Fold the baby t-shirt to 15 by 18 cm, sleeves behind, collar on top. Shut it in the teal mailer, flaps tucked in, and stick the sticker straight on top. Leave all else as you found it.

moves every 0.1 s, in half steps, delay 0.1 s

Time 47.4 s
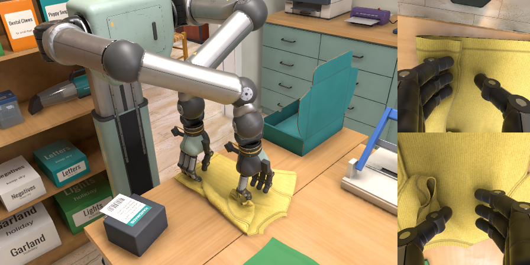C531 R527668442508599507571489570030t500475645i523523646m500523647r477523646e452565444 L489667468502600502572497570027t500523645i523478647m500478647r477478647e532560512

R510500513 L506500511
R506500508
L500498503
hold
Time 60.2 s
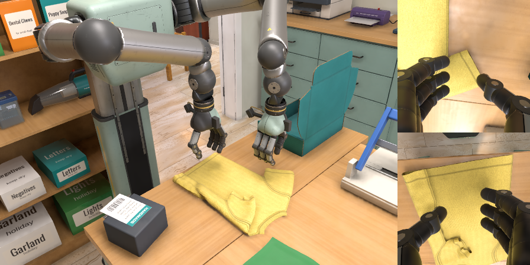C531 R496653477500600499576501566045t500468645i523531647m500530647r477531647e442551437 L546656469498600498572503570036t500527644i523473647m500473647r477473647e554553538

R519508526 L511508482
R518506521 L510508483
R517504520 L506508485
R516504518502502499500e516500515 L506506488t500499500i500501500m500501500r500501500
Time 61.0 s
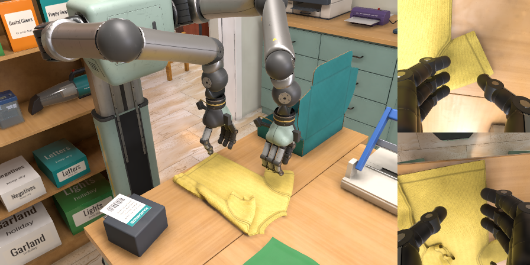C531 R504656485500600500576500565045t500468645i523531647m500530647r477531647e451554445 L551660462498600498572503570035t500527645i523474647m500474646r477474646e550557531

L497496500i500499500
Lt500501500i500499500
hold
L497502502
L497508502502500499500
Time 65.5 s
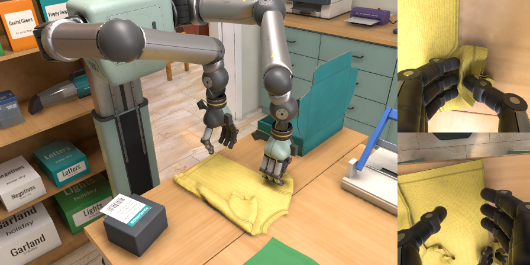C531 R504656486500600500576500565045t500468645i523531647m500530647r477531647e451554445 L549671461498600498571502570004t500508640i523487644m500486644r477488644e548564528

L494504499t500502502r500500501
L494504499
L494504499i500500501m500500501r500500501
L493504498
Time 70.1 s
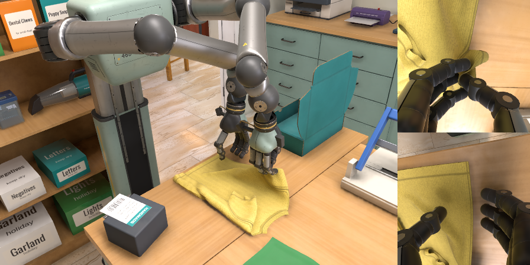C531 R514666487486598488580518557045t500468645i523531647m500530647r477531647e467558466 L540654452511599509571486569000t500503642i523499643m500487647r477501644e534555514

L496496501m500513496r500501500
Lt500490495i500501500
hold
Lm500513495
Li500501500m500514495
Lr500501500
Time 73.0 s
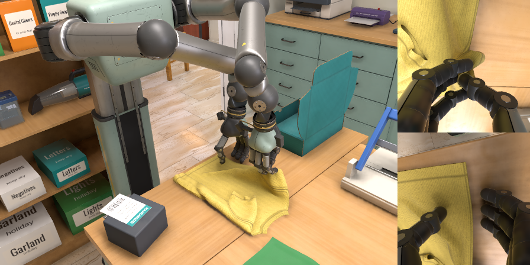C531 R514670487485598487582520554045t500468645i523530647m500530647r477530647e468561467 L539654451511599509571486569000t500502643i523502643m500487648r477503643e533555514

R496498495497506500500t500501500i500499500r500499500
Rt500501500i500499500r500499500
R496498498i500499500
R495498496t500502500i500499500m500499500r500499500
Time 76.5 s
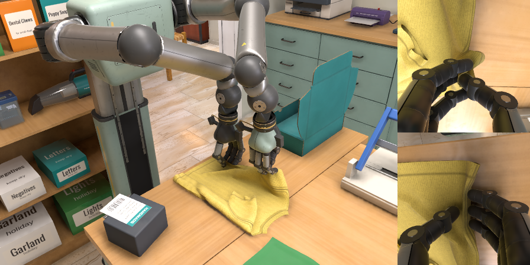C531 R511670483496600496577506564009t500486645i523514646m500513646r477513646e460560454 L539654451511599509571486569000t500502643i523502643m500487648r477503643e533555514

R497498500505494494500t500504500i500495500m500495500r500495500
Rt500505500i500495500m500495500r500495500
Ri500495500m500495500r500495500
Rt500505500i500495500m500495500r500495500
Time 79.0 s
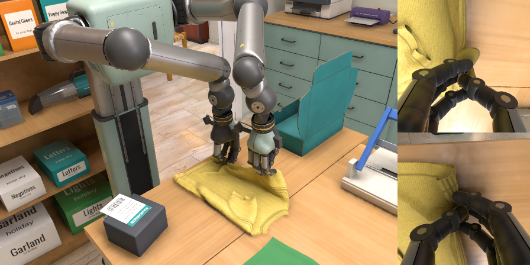C531 R510668483504600503574495567000t500496645i523495643m500511650r477495644e453559445 L538654450511599509571486569000t500502643i523502643m500487648r477503643e532555513

R491492494506498488500 L488500494500500497500
R489492496508498487500 L487500492
R488490497509498486500 L486502491502500499500
R486490495508498484500 L486502491502500499500
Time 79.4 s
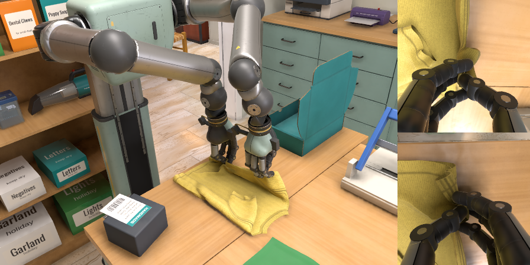C531 R508667482512599509572485568000t500496645i523495643m500511650r477495643e446558439 L536655448512599509571485569000t500502643i523502643m500487648r477503643e529556511

R485492494508498484500 L484504489502500496500
R486496495508498484500 L484506489
R486498495508498484500 L483506490
R488500494508498487500 L486508491502500499500
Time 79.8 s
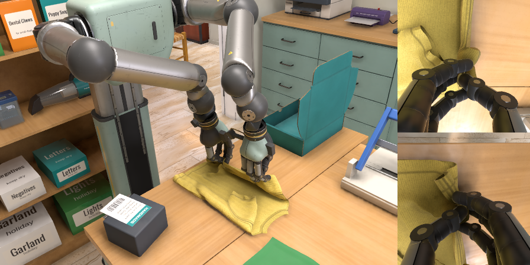C531 R506665480524596515569472567000t500496645i523495643m500512650r477495643e436560431 L533656445513599511571483569000t500502643i523502643m500487648r477503643e524558507

R489500496506498488500 L487510492
R489502496506498488500 L487512492500500497500
R489502496506498488500 L487512492
R489502496506498488500 L487514492
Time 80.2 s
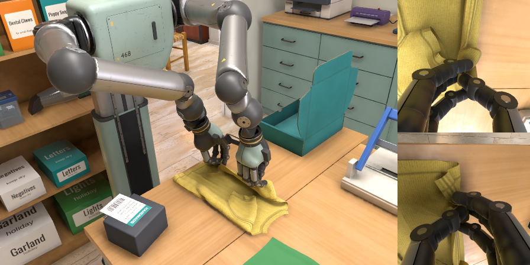C531 R504665479533592520564462566000t500496645i523495643m500512650r477495643e426563426 L530658443514598512570482569000t500502643i523502643m500487648r477503643e519561504

R490504497506498488500 L488516494502500499500
R492504496504500489500 L489514496
R492506496504500492500 L489514496
R493506498504498492500 L493512498
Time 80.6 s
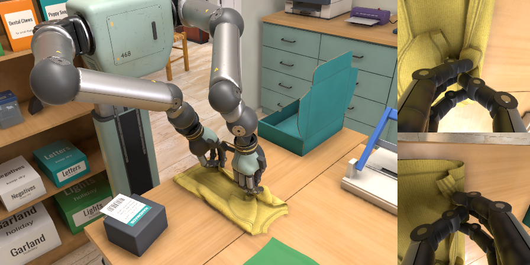C531 R502666478541588524560454565000t500496645i523495643m500512650r477495643e418567423 L527662441515598513570480568000t500502643i523502643m500487648r477503643e513565501

R494504499502498493500e482506493 L493512498500500497500
R494504499502500496500 L494510499
R496502501502500496500 L493508500
hold
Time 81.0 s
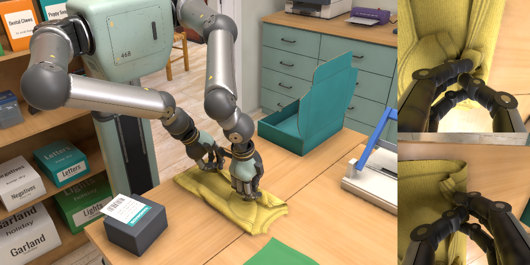C531 R501667477545585527557449564000t500496645i523495643m500512650r477495643e413569421 L526665439516598513570479568000t500502643i523502643m500487648r477503643e508569499

R500500503
hold
hold
hold
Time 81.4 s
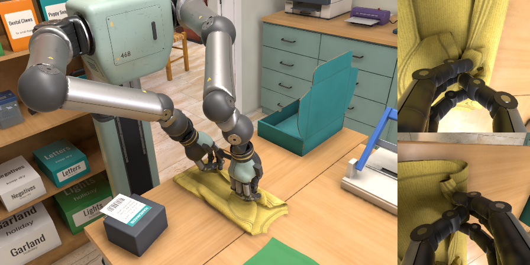C531 R501668477546585527557449564000t500496645i523495643m500512650r477495643e413569421 L525666439516598513570479568000t500502643i523502643m500487648r477503643e508569499

hold
L500498507
R502498503 L502498509
hold
hold
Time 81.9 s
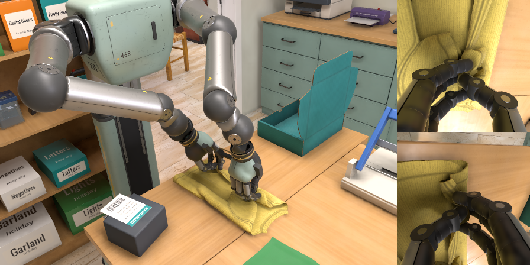C531 R501668477546585527557449564000t500496645i523495643m500512650r477495643e413569421 L525666439516598513570479568000t500502643i523502643m500487648r477503643e509569499

R500500503
hold
hold
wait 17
R500498503498500504500t500513493i500501500m500483493r500500499 L500498507500500503500t500491495i500499501m500514495r500499501
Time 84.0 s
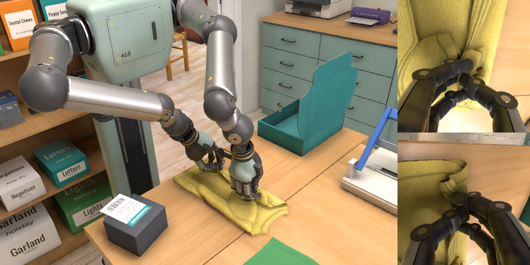C531 R501668477546585527557449564000t500496645i523495643m500512650r477495643e413569421 L526666439516598513570479568000t500502643i523502643m500487648r477503643e509569499

R500496503496500508500t500507496i500504501m500486494r500503501 L500498507496500505500t500497498i500496502m500511496r500495502
R502496503494500509500t500497499i500511503m500494496r500511503 L502498506496500505500t500507501i500489503m500504498r500488503
R504496505494500509500t500498500i500509503m500493496r500509503 L503498508496500505500t500506502i500492503m500506498r500491503
R501496504494500509500t500494501i500509503m500496497r500510503 L500496507496500505500t500510502i500491502m500503498r500491502
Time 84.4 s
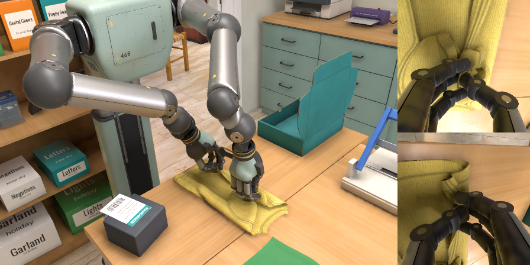C531 R501667477541588525560454566000t500495644i523501645m500511649r477501645e417567422 L526666439513598512571483569000t500505643i523496645m500488648r477496645e513568501

R500498503494500509500i500504501m500495497r500505501 L499496506495500504500i500496501m500503499r500496501
R500498503494502509500t500492501i500506501m500499497r500506501 L498498504495500504500t500509501i500494501m500498499r500494501
R501498504496502508500t500496500i500502500m500498497r500502500 L499498506496500505500t500502500i500498500m500499500r500498500
R501498504496500508500t500495500i500505500m500503499r500504500 L499498506496500505500t500503500i500495500m500495500r500495500
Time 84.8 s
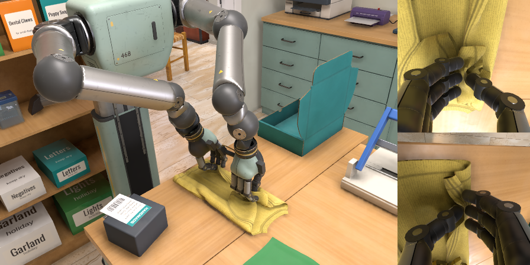C531 R501667477536591522563460567001t500489645i523507646m500508646r477508647e421565424 L526665440511599509571486569005t500513645i523490646m500490646r477490647e517567503

R500498503496500511500t500499500i500502500m500503501r500502500 L501498504496500505500t500501500i500498500m500497500r500498500
R500498503496502511500t500497500i500505500m500506502r500505500 L501498504496500505500t500504500i500495500m500494500r500495500
R499498506494502509500t500499500i500503500m500503501r500503500 L499498506496500505500t500501500i500498500m500498500r500498500
R498498504494500509500t500496500i500505500m500505501r500505500 L499498506495498504500t500504500i500495500m500496500r500496500
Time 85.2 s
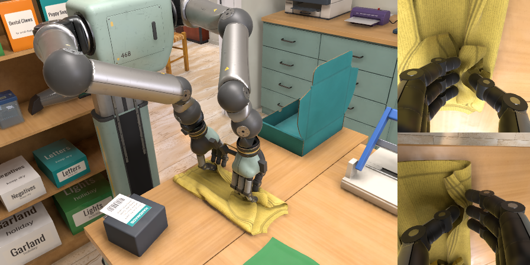C531 R501667477529594519566466567008t500486645i523511646m500511646r477511647e426563426 L526665440507600506571491569012t500516645i523486646m500486646r477486647e521566505

R500498503494500509500t500493500i500508500m500508500r500507500 L499498506495498504500t500507500i500493500m500494500r500493500
R500498503494500512500t500492500i500508500m500509500r500508500 L499498506495500506500t500507500i500493500m500493500r500493500
R499498506492500513500i500506500 L498498504493502508500i500495500
R498498507492500513500e539486526 L500500503495500506500t500503500
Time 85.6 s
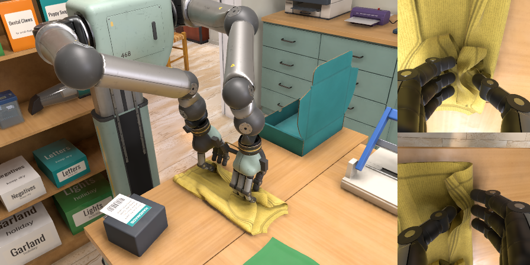C531 R500667477522596515568474569021t500480645i523519646m500519647r477518647e432561429 L526665440503600503571496570024t500522645i523480646m500480646r477480647e526565508

R496498508491500512500t500499500i500501500m500501500r500501500 L497500502495500506500
R496498505491500512500t500499500i500501500m500501500r500501500 L494498502493500508500i500499500m500499500r500499500
R495500504492502513500r500501500 L494498502493500508500t500501500
R495500504492502513500 L497500502495500506500
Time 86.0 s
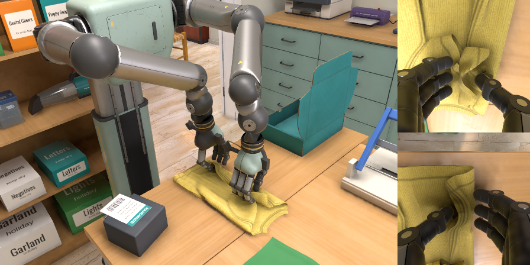C531 R500667478513599509570485570028t500477645i523521646m500522647r477521647e439558434 L525665440498600498571503570029t500524645i523477647m500477646r477477647e530566511

R495498504491500512500 L496498501495500506500
R494498502494500509500 L494498499496500505500
R494498499496500505500i500501500 L492498499498500504500
R492500496495500504500 L488498497
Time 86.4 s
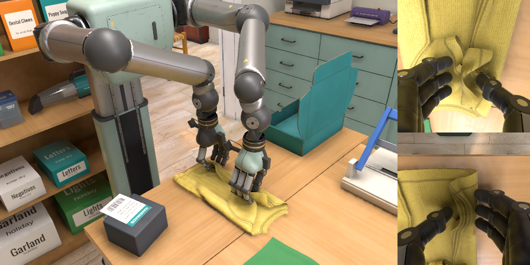C531 R499667478504600504571495570029t500476645i523522647m500523647r477522647e445556438 L525665439493600495571509570030t500525645i523477647m500477646r477477647e533566513

R489500496 L488498494498500501500m500499500r500499500
R488498497498500504500 L487498492
R486498495498500504500 L485498494498500501500
R488500494497500502500 L484498492
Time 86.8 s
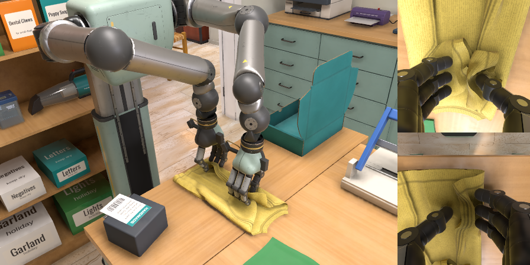C531 R497668477501600501571498570029t500476645i523523647m500523647r477522647e446556439 L522666438492599494571510570031t500525645i523477647m500476646r477476647e533567512

R488500494495500504500 L484498492498500501500
R486498495 L484498492498500501500
R489498496498500504500t500499500r500501500 L485498494498500501500t500501500i500499500
R489500496 L484500492
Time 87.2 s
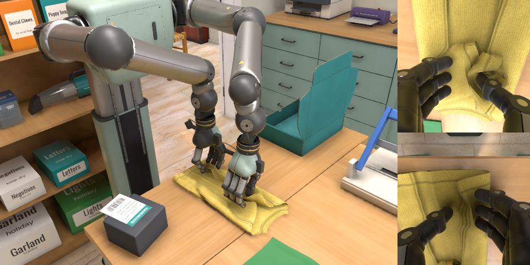C531 R495668476499600499571502570029t500476645i523523647m500523647r477522647e446555439 L519665436491599493571512569031t500525645i523477647m500476646r477476647e531567511

R489500496 L486500491
R488498494 L486498491
R488498494 L483498490
R486498495 L483500490
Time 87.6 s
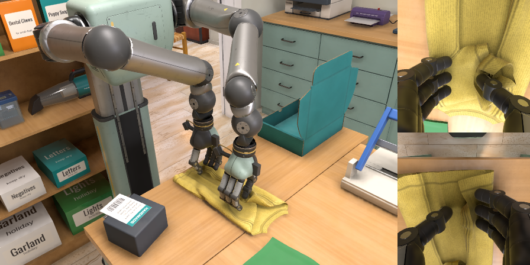C531 R492668474497600498571503570029t500476645i523523647m500523647r477523647e444555438 L516666433490599493571512569032t500526645i523476647m500476646r477476647e528568509

R488498494m500501500 L484500492
R488498494e496496498 L483498490
R489500496 L484498492
L489498496
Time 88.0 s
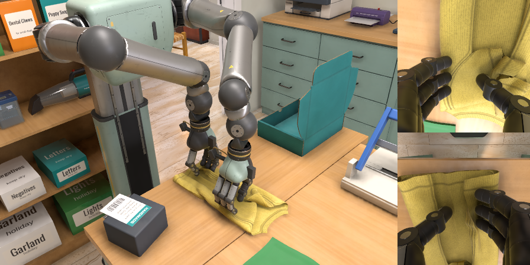C531 R490668472498600498571503570030t500475645i523523647m500523647r477523647e442554437 L513666430490599493571512569032t500526645i523476647m500476646r477476647e524569506

hold
R498498501
hold
hold
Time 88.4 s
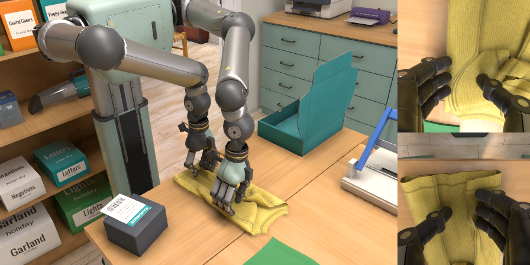C531 R489668472498600498571503570030t500475645i523523647m500524647r477523647e442554436 L511666429490599493571512569032t500526645i523476647m500476646r477476647e522569506

hold
L498498501
hold
L498498501
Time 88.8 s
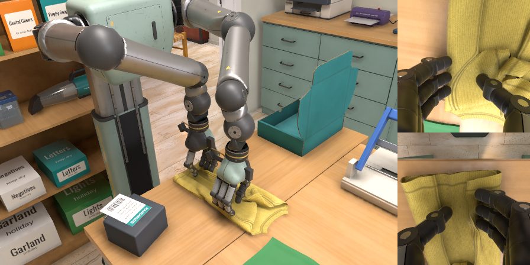C531 R489668472498600498571503570030t500475645i523523647m500524647r477523647e442554436 L511666429490599493571512569032t500526645i523476647m500476646r477476647e522569505

hold
hold
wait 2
R500500503502500496500 L502490506497500502500
R497502502505500494500 L503480508495500504500
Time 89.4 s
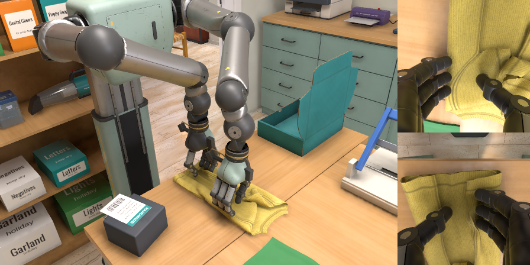C531 R489668472498600498571503570030t500475645i523523647m500524647r477523647e442554436 L511666429490599493571512569032t500526645i523476647m500476646r477476647e522569505

R497504502505500494500 L504478509495500506500
R497504502504500492500 L503480510495500506500
R497504502506502491500 L507486512495500506500
R498502501507502492500 L508490514495500506500e529492518
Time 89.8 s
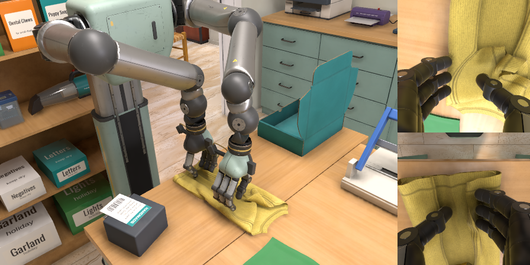C531 R489669472504600502571496570030t500475645i523523647m500523647r477523647e436556432 L513661430486598488570518569032t500526645i523476647m500476646r477476647e530567511

R498502501 L510492517
R500504503 L513494518
R500504503 L517496520
R498504501 L521498524
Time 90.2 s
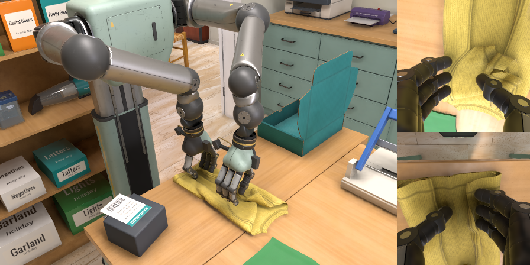C531 R489670472506600505572492569030t500475645i523523647m500523647r477523647e435557431 L515660433484598486570521568032t500526645i523476647m500476646r477476647e534565514

R498502501 L523498528
Rt500499500i500501500r500501500 L526498528
R500502503t500497500i500503500m500502500r500502500 L524498525
Rt500498499i500502500m500501500r500501500 L521498522
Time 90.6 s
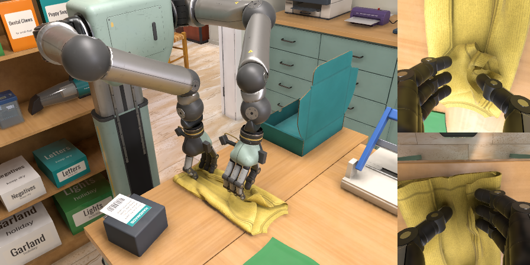C531 R489670472506600505572492569030t500475645i523523646m500523647r477523647e435558431 L521660439484598486570521568032t500526645i523476647m500476646r477476647e541564520

R500500503t500495499i500505500m500504500r500503500 L516496518
R500500503t500496500i500503500m500503500r500501500 L512498516
R501500504t500493500i500506500m500506500r500504500 L507500512
R501500504498498501500r500503500 L503504508
